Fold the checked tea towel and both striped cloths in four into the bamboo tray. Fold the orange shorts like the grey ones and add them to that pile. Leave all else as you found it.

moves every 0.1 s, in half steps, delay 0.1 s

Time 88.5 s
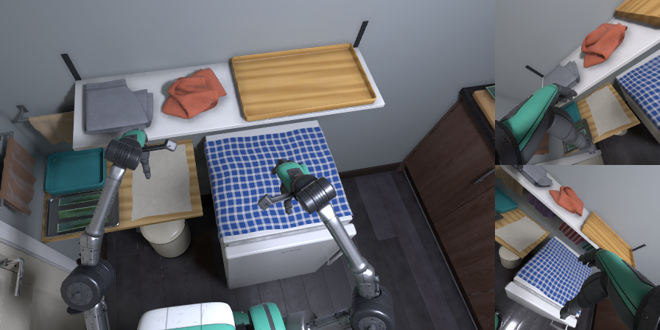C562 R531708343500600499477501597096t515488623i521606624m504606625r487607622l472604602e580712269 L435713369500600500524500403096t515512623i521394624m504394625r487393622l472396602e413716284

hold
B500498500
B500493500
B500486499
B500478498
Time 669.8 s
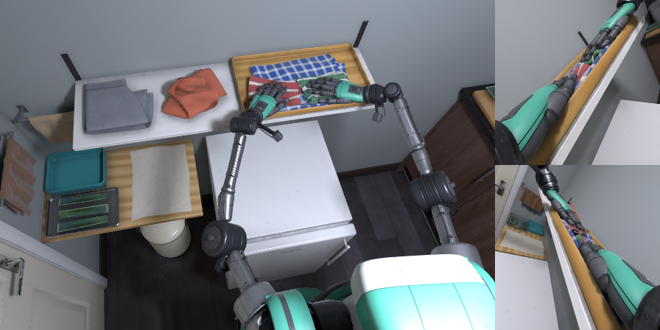C562 R581741439461591514415459532030t556604575i527644597m504654602r483645597l460623586e639715347 L529740429519592535457540419029t555396574i527356597m504347602r482355597l461377585e493728314

R500484500t502499500 L500482500
R500474500 L500470500t500500501
R500466500t500500499 L502462499
R499460498 L501454497
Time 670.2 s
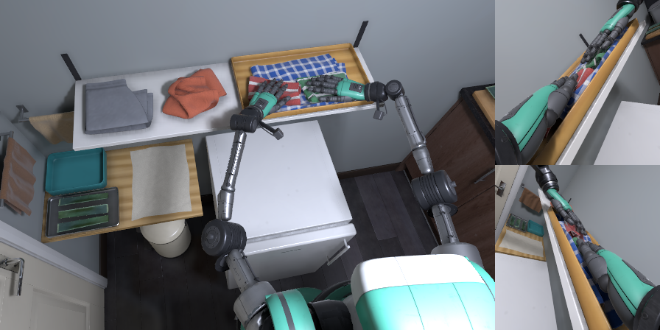C562 R581737439462591514415459532031t557603575i527644597m504654602r483645597l460623586e639714347 L529736429519591536457540419030t557396574i527356597m504347602r482355597l461377585e493727314

R499458498500502500500 L499448498500498500500
R499458498500504500500 L498450496502494499500
R499458498500508500500 L495452494502490499500
R498460496501514502500 L488456488502486499500
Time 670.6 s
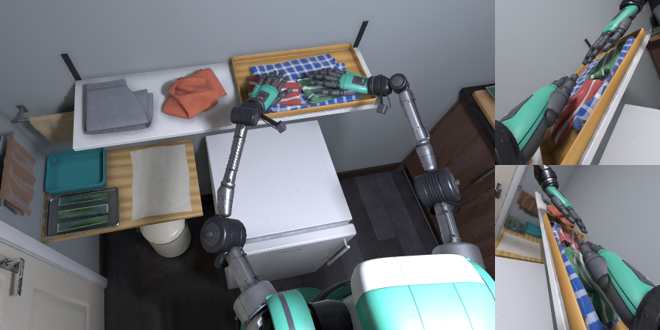C562 R581729439462591515415459534030t556604574i527644597m504654602r483645597l460623586e639710347 L528726429519591537459541419030t556396575i527356597m504347602r482355597l461377585e493723316

R497462493501518502500 L481456485502482499500
R492464488501520502500 L477458480504482498500
R489462487501520502500 L473458475504484498500
R486464485504520503500 L468460471502484499500
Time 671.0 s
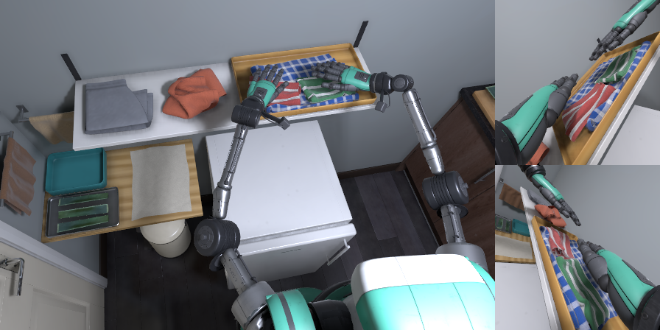C562 R580721437463591520421458544030t556604574i527644597m504654602r483645597l460623586e646713346 L524717425515590541470543415029t556396575i527356597m504347602r482355597l461377585e488721314

R485464483504520503500 L465460473502484499500
R484468481501520502500e529492495 L463462474503482501500
R483466484501520502500 L465464474503484501500
R483466484502520504500 L466464476502484499500
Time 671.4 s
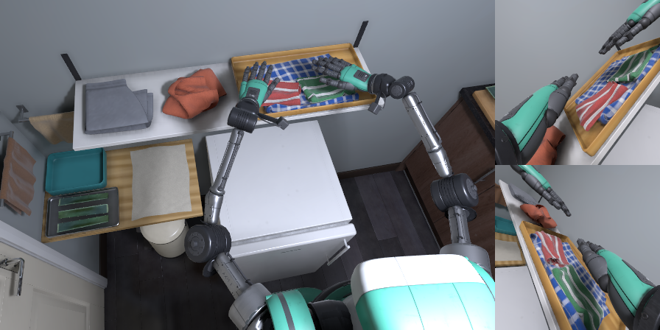C562 R577714434466590527429456555030t556604574i527644597m504654602r483645597l460623586e652713345 L517709420509589544481545413029t556396575i527356597m504347602r482355597l461377585e483720310

R483468484502520504500 L465464479502484499500
R481468483501518502500 L466464481502484499500
R481466483503518501500 L466466481503484501500
R481468483503520501500 L466468481503486501500e480482487
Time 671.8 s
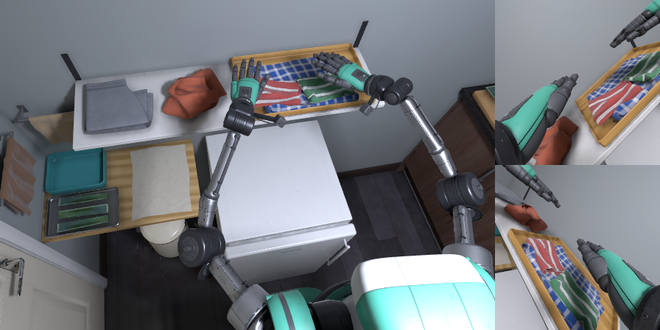C562 R573707431468589533438454564030t556604574i527644597m504654602r483645597l460623586e655711344 L509702415505589546491546412029t556396575i527356597m504347602r482355597l461377585e479718307

R480468481503520501500 L464468482503486501500
R475468481503520501500 L464466482502486499500
R474468479501520502500 L463468483502486499500
R473470480501518502500 L462468481501484502500
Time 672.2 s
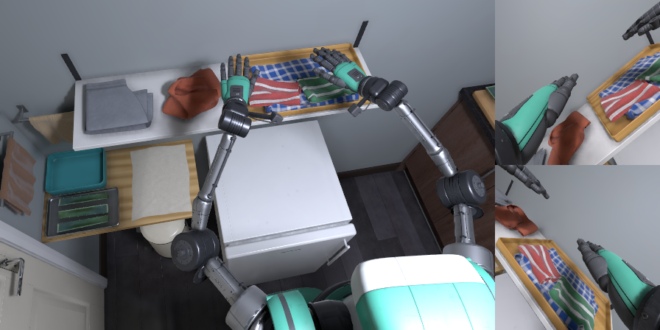C562 R568699427473588539450453572030t556604574i527644597m504654602r483645597l460623586e653707345 L501694411499588548502548412029t556396575i527356597m504347602r482355597l461377585e475715304

R472470478503518501500 L460470482501484502500
R471472476503520501500 L461470483503486501500
R471472476503518501500 L462474485502486499500
R473476480503516501500 L464476486502488499500
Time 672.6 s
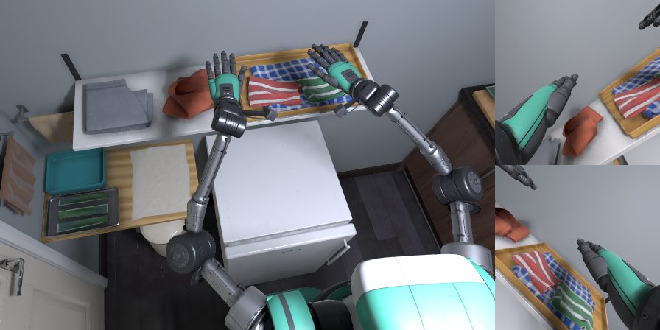C562 R563694423477587543459451577030t556604574i527644597m504654602r483645597l460623586e650704346 L493689408494587549510549414029t556396575i527356597m504347602r482355597l461377585e473713303

R477480484501512502500 L472482487502490499500
R484486490500510500500 L480486492501492502500
R490492494500506500500 L487490495
L495496498500498500500
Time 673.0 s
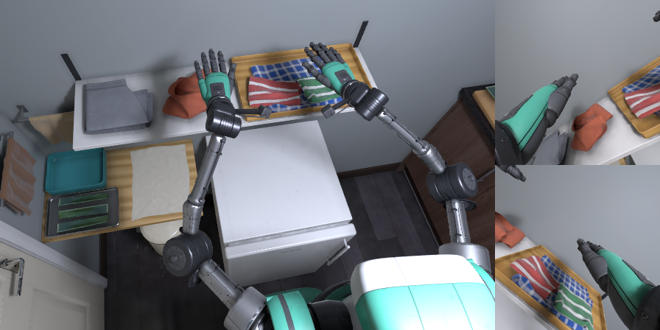C562 R558690421481587546466450580030t556604574i527644597m504654602r483645597l460623586e645702347 L487685406491586549516550415029t556396575i527356597m504347602r482355597l461377585e472711302

hold
hold
hold
R499498498 Lt502501500i500501501
Lt514511506i498507508m500504504r500501501
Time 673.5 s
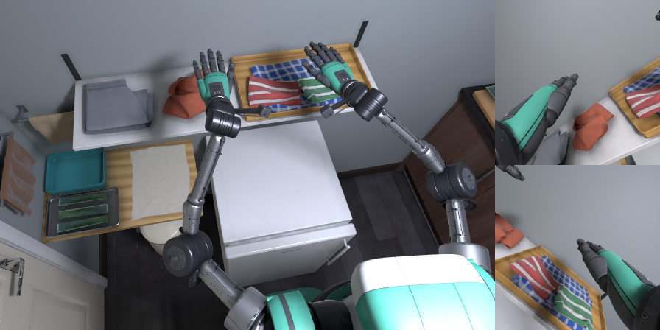C562 R558690420481587546467450580030t556604574i527644597m504654602r483645597l460623586e644701347 L487685406491586549516550415029t556396575i527356597m504347602r482355597l461377585e471711301

Lt522537523i497517516m500515513r502509509l501502503
Lt509567541i495526521m500531520r503517515l504507509
Lt472587543i496526517m499534517r504529519l509516515
Lt440581527i497520511m500531510r504528515l510515514
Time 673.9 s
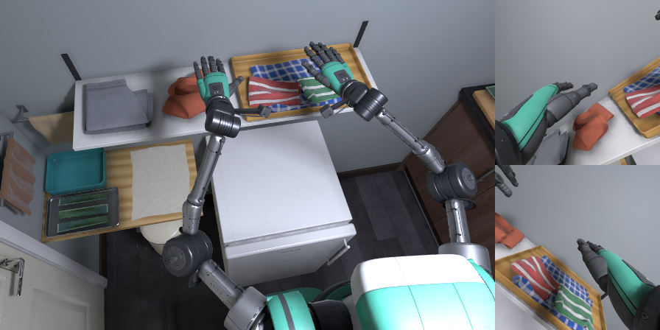C562 R558690420481587546467450580030t556604574i527644597m504654602r483645597l460623586e644701347 L487685406491586549516550415064t569458614i522382619m504376622r485373613l465384594e471711301

Li499512505r502521509l507510508
Lt468526498l503505503
Lt491510498
Rt501500501i499499501 Lt496504499
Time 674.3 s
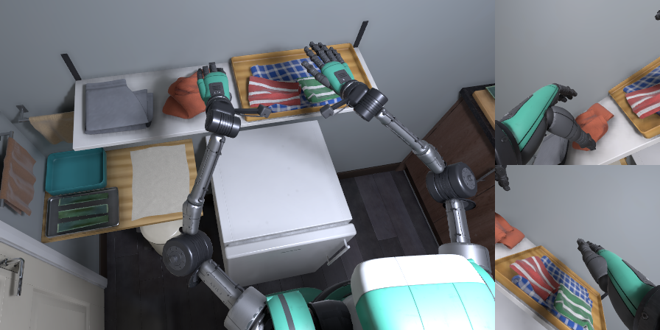C562 R558690420481587546466450580030t556604574i527644597m504654602r483645597l460623586e644701347 L487685406491586549516550415096t517510624i521395624m504393625r487393621l471396602e471711301

Rt516486508i498492508m500495505r500499501 Lt499501499
Rt522459526i496480518m500483514r501492509l501498502
Rt506430541i496472521m500469519r503483514l504494507
Rt466411542i496473517m500463517r504468521l508488512 Lt500501500
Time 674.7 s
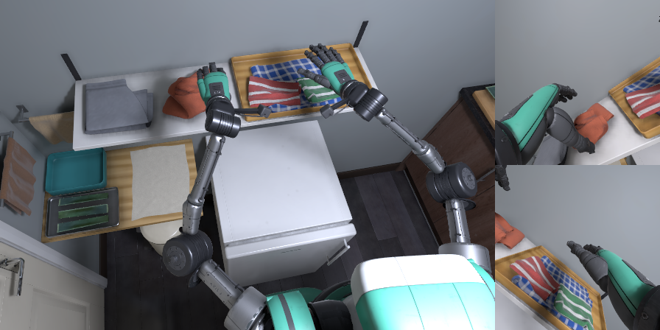C562 R558690420481587546467450580042t575580590i524631610m504642612r483640602l461621587e644701347 L487685406491586549516550415096t515512623i521394624m504393625r487393621l472396602e471711301

Rt445423525i498481510m500473510r503478513l509487512
Rt454452508i499490505m500483504r502483508l507491508
Rt470477498r501490503
Rt488491498l502495503
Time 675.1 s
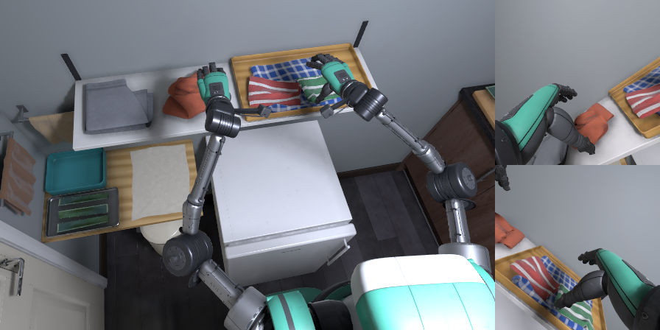C562 R558690420481587546466450580096t521492624i521606624m504607625r487610620l471607601e644701347 L487685406491586549516550415096t515513623i521394624m504393625r487393621l472396602e471711301

R502500499t494503500i500497501m500496500r500493501l501496503 L501500502t500492501i500508501m500504500r500504500l500502502
R505502496t498511501i500493501m500491500r500490501l501494503 L499502507500498500500t500486501i500514501m500509500r500509500l500506504
R505502493502498499500t499514501i500489500m500488500r500487500l500492504 L501504515498496501500t500484501i500516501m500512500r500512500l500508505
R510502489503496501500m500488500r500488500l500492504 L501508524498494501500t500486500i500514500m500512500r500512500l501508504
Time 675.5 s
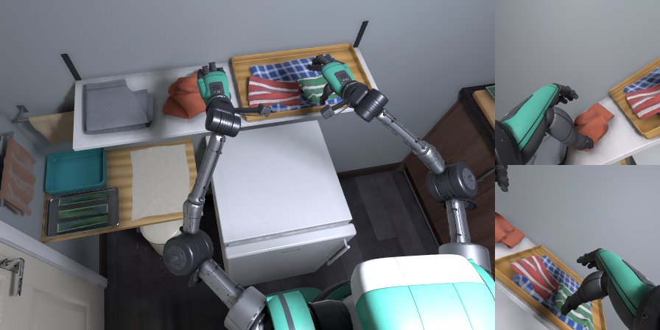C562 R558690420481587546466450580089t515495624i521598627m504600625r487600622l472600605e644701347 L487685407490587549517550415084t515502624i521405625m504400625r487400622l472399604e472711302

R513502485503494501500i500495498m500488500r500488500 L503510530497494499500t500487500i500513500m500512500r500512500l501509504
R517504481501492502500i500493499m500494500r500494500l501492502e534510492 L502514537497490499500t500494500i500506500m500512500r500512500l501509503
R518506478503490501500t500501498i500494500m500495500r500495500l501496501e539508492 L503518543496488500500t500494500i500504500m500511500r500510500l500511502
R520506477504490503500i500494500m500496500r500497500l500496501 L502524546496488500500t501488499i500506500m500501500l500509501
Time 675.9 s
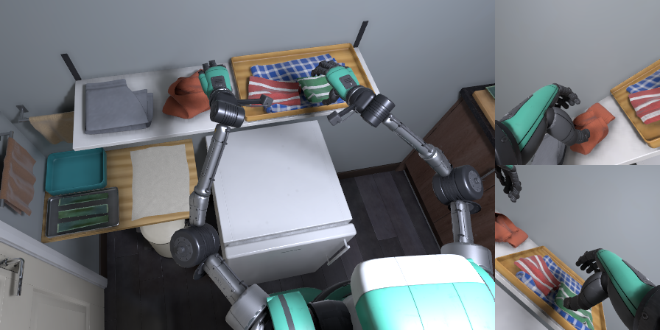C562 R561691416478586547463448577070t515504625i521588625m504588625r488588621l472590609e649703346 L487688414488588546522548415057t515489624i521419625m504415625r487415622l473411609e476710306

R520504477504490503500t500504500l500498500 L502522546497490499500t500498500i500502500m500501500r500502500l500501500
R519506475503490501500t500504500 L501526544497488499500t500497500i500503500m500502500r500501500l500502500
R517508476503490501500t500504500i500497500l500499500 L502526541497488499500t499504500i500498500m500504500
R520506477501492502500t501511500i500494500m500497500 L503526539496490500500t500502500
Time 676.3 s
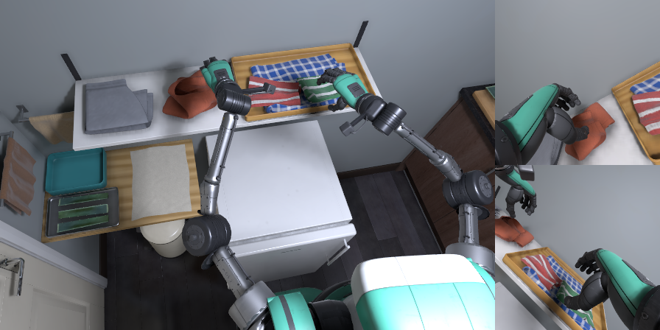C562 R565692411473584547458446573062t515508625i521584625m504584625r488585622l473587609e657706344 L487693423485589542530545416048t515484624i521422625m504418625r487419622l473417610e483708312

R520506477501492502500t500502500i500499500m500499500 L503528539496492500500
R519504475503490501500t500499500i500502500m500501500 L503530539496494497500
R519506475504490503500i500504500 L502532537496494497500
R517504476504490503500 L501536535495494498500
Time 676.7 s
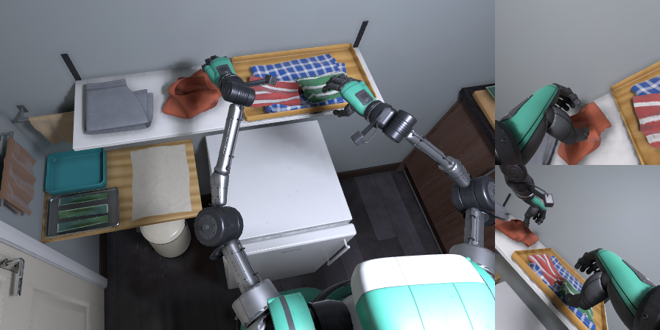C562 R569693407469583547454444569057t515511625i521583625m504584625r488585622l472587609e664709341 L488700431484591538535541416050t515485624i521421625m505420625r487420622l473419610e490706317

R518506478503492501500 L505534533496494500500
R517504481503492501500 L505532529497496499500
R514504482501494502500 L502528523497496499500
R509502487501494502500 L501520515
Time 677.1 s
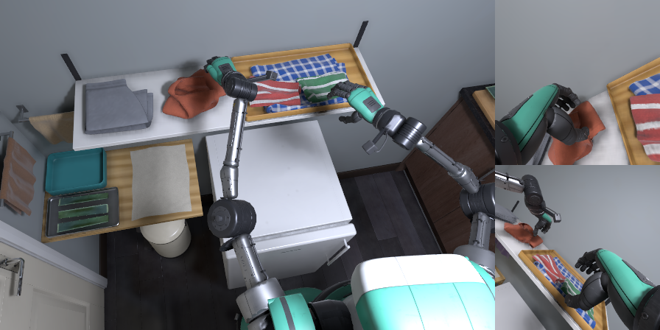C562 R573694402465581547451441565060t515510625i521584625m504584625r488585622l472587609e670711338 L488707438484592535538538416050t515485624i521421625m505420625r487420622l473419610e498703321

R505502491 L501512511500498500500
hold
R499500498 L501502502
hold
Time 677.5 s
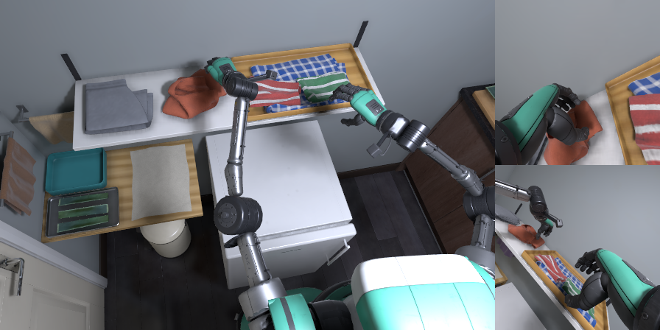C562 R573695401464581547450441563060t515510625i521584625m504584625r488585622l472587609e673712336 L488709440483593534539538416050t515485624i521421625m505420625r487420622l473419610e502702322

hold
L500502500499500498500t500503500i500497500m499498500r500498500l500497500
L498508501500500496500
L499514503499500494500i500498500m500498500
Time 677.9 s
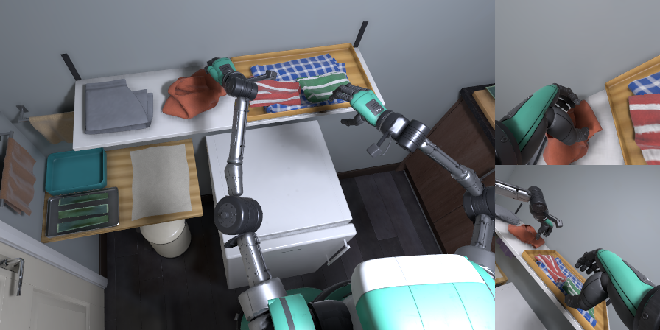C562 R573695401464581546450441564060t515510625i521584625m504584625r488585622l472587609e673712336 L488710440485593534540537416053t515487624i521419625m504419625r487418622l472416610e502702322

L497520504499500494500
L498524505500500491500
L495528507501500488500
L495530507499500489500
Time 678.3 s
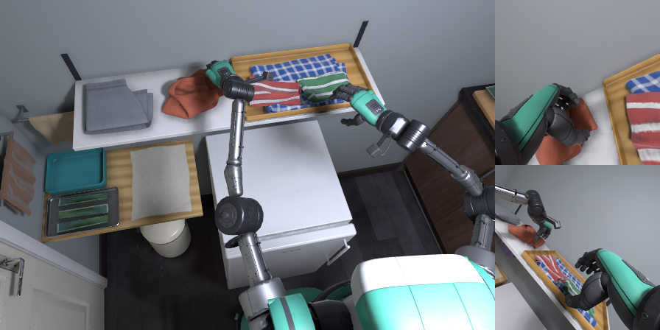C562 R573695401464581547450441564060t515510625i521584625m504584625r488585622l472587609e673712336 L488715441490594534542535416055t515488624i521418625m504418625r487418622l473416610e502703322

L496532506500500491500
L496530506
L494530505
L495526503
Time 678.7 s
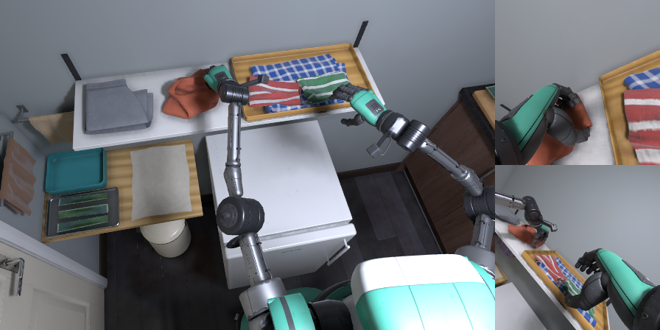C562 R573695401464581546450441564060t515510625i521584625m504584625r488585622l472587609e673712336 L487721442495594534544533416055t515488624i521418625m504418625r487418622l473416610e503704323

L494522501
L494516501
L496512502
hold
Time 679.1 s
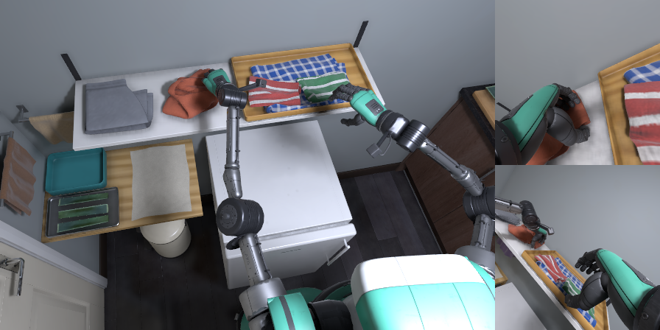C562 R573695401464581546450441564060t515510625i521584625m504584625r488585622l472587609e673712336 L486726443494594534544533416055t515488624i521418625m504418625r487418622l473416610e503706323

L500500500
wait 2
L500500500
L500502500
L500504500
L501506502
L499506503t500500501
L499506503t500501501
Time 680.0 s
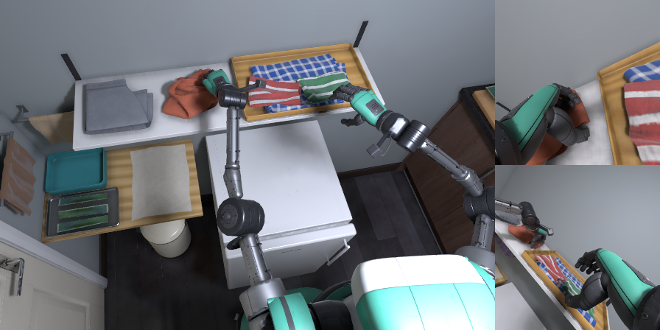C562 R573695400464581547450441563060t515510625i521584625m504584625r488585622l472587609e673712336 L486726443494594534543533416054t515488624i521418625m504418625r487418622l473416610e504706323

hold
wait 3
Lt501495500i500506500m500506500r500506500l500504500
Lt501490500i500511500m500511500r500511500l500510500
Lt500489500i500512500m500512500r500512500l500510500
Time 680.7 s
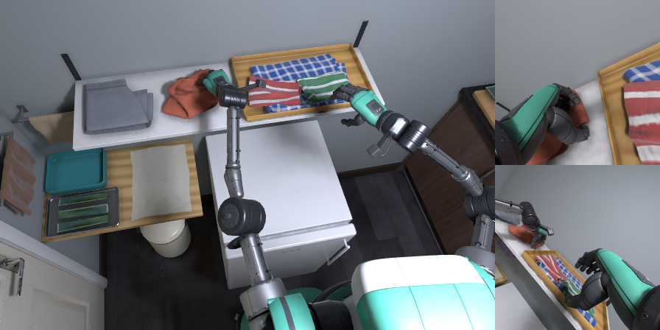C562 R573695400464581547450441563060t515510625i521584625m504584625r488585622l472587609e673712336 L486726443495594534543533416053t515487625i521419625m504419625r487419622l473417610e504706323

L499506503500500500500t500497500i500503500m500503500r500505500
L498504501t501484497i500508499m500504499r500505500l500506500
L498504501t503469489i500516496m500509497r500505500l500506500
Lt504459482i499523493m500513496
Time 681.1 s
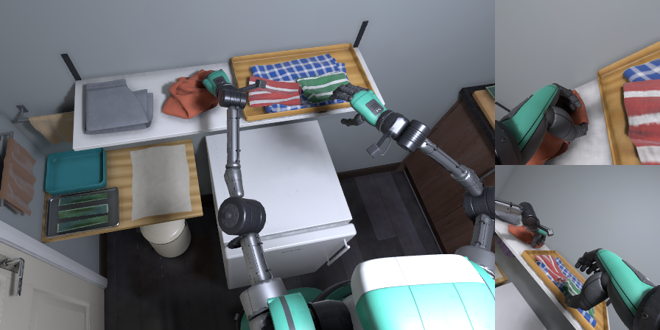C562 R573695401464581547450441564060t515510625i521584625m504584625r488585622l472587609e673712336 L486727443495594533543532416032t515476624i521429625m504428625r487429622l472427610e504706323

L500502500t503473487m500511497r500506500l500506499
L500502500t501491497i500509498m500506500r500507500l500506499
L500504500t501500501i500507499m500502501r500507500l500506500
L501504502t500506504i500504500m500500501r500506500l500505500
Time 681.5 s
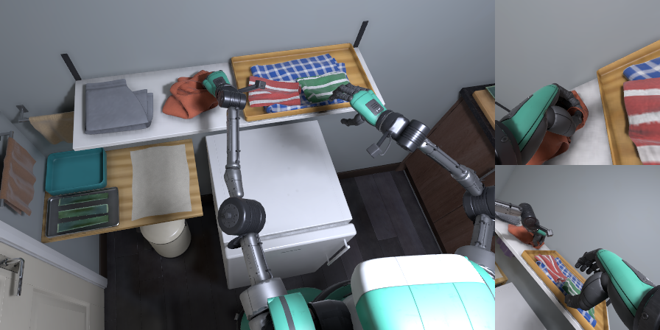C562 R573695401464581546450441564060t515510625i521584625m504584625r488585622l472587609e673712336 L486728443495594534543533416000t516451617i521440623m504440622r487436622l472435609e504706323

Lt499512505i500501500m500499501r500505499l500505500
L500502500t499512505i500500501r500504499
L500504500i500499501r500504499
Lm500500501
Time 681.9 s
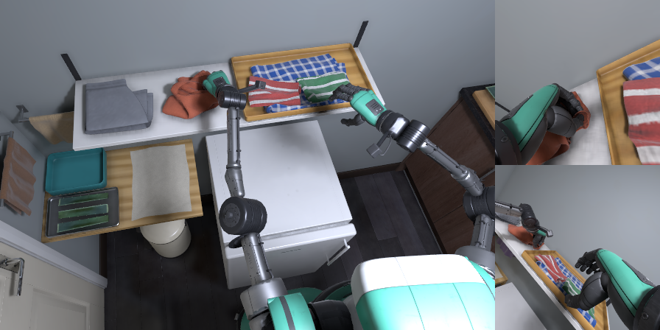C562 R573695401464581547450441564060t515510625i521584625m504584625r488585622l472587609e673712336 L486728444494594534543533416007t516463622i521441625m504440624r487441622l472441609e505706323

L498504501l500501500
L498506501t500502501
Lt500503501r501503500
hold
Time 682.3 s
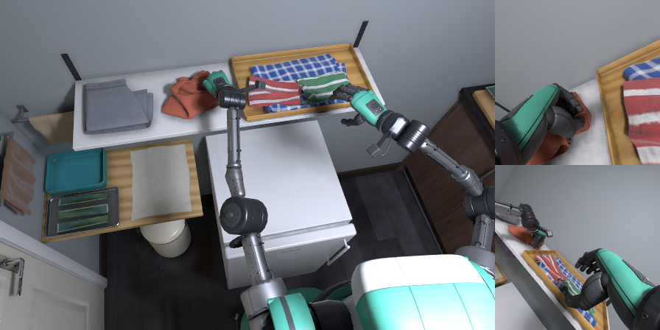C562 R573695401464581547450441563060t515510625i521584625m504584625r488585622l472587609e673712336 L486728444494594534543533416008t516464623i521441625m504440625r487442622l472442609e505705323

hold
L500508500i500499500
Lt499503501
hold
hold
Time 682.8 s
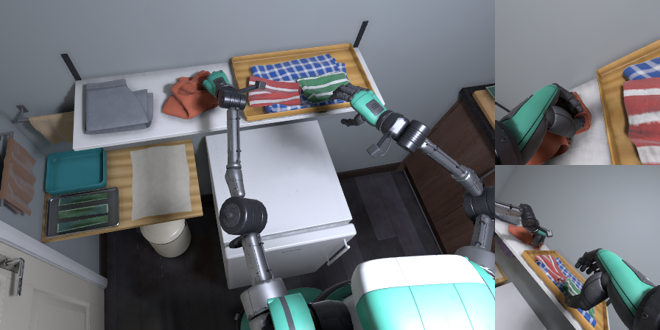C562 R573695400464581547450441563060t515510625i521584625m504584625r488585622l472587609e673712336 L486728444494594534543533416008t516464623i521440625m504440625r488442622l472442609e505706323

Lt499504501
L499508503
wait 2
L500508500
hold
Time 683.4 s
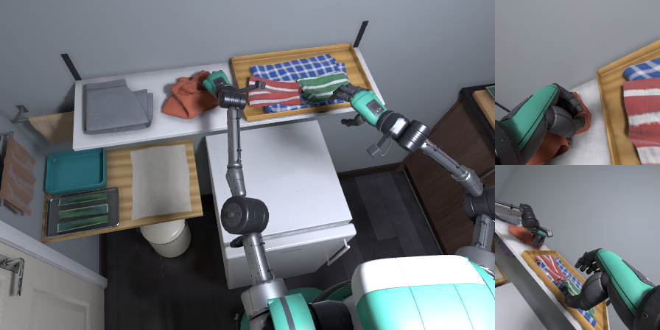C562 R573695400464581547450441563060t515510625i521584625m504584625r488585622l472587609e673712336 L486728444494594534543533416009t516464623i521440625m504440625r488443622l472442609e506705323

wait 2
Lt500502501i500501500
Lt500498500i500503500m500501500
Lt500494499i500505499m500502500
Ll500501500
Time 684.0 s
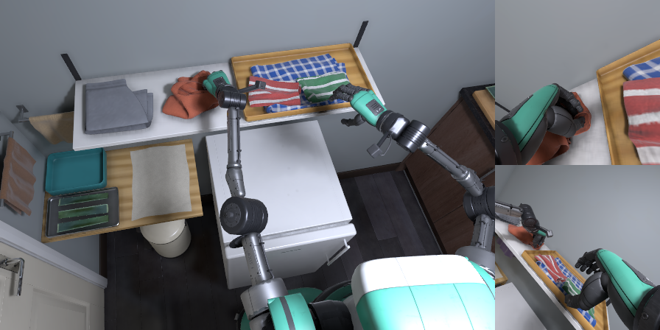C562 R573695400464581547450441563060t515510625i521584625m504584625r488585622l472587609e673712336 L486728444494594534543533416008t516463623i521441625m504440625r488443622l472442609e505705323

Lt500495499i500503499m500503499r500503499l500502500
Li500502499
L500508500t500497499r500502499l501502500
Li500503500m500502500
hold
